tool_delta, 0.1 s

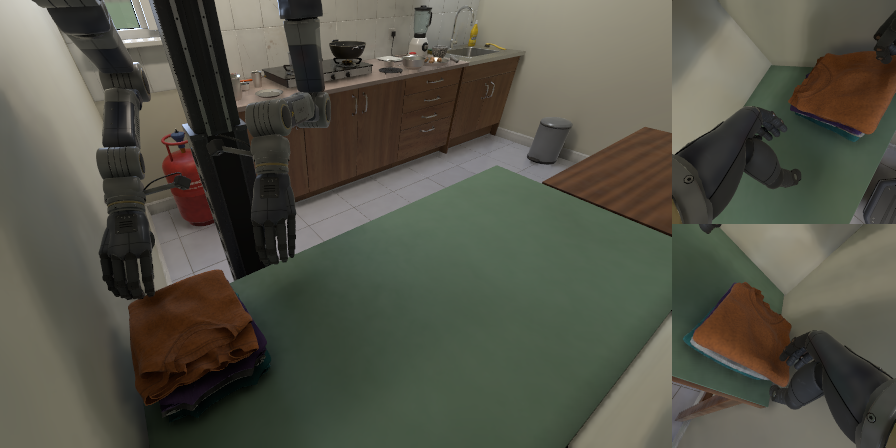R -371 443 398, -5 97 -25, 43 -20 -88, 42, tips 15 18 124, 21 75 125, 4 76 125, -13 76 122, -28 77 110. L -135 397 452, 0 100 0, -7 0 100, 64, tips 15 -7 124, 21 -86 125, 4 -86 125, -13 -86 122, -27 -89 109. Base. Camera 1354, -1 61 79, 100 2 0

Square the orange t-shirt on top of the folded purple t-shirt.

R505501499500500500501t500500500i500500500r500500500l500500500 L500500500500500500499t500499500i500500500m500500500r500500500l500500500
